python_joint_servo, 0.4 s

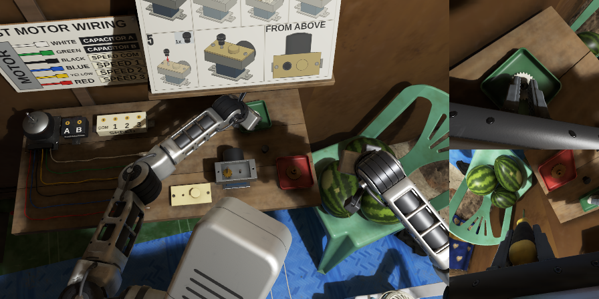R joints 115 61 -90 110 -94 91 -129, 476 -279 1027, 47 -6 -88, 5 100 -4, 29. L joints 74 2 -69 43 -119 57 5, 679 -9 810, 48 -31 -82, -54 -84 0, 14. Torso joints 302. Base. Camera 77 -43 1860, 40 8 -91, 20 -98 0
right.servo_j([2.013, 1.065, -1.570, 1.926, -1.641, 1.587, -2.252])
right.gripper.move(0.029)
left.servo_j([1.294, 0.043, -1.199, 0.754, -2.070, 0.995, 0.090])
left.gripper.move(0.014)
torso.move(0.302)
base.move(0.000, 0.000, 0.000)

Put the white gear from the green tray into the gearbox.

right.servo_j([2.014, 1.063, -1.569, 1.928, -1.641, 1.589, -2.250])
right.gripper.move(0.019)
left.servo_j([1.300, 0.122, -1.196, 0.926, -2.080, 1.039, 0.173])
left.gripper.move(0.000)
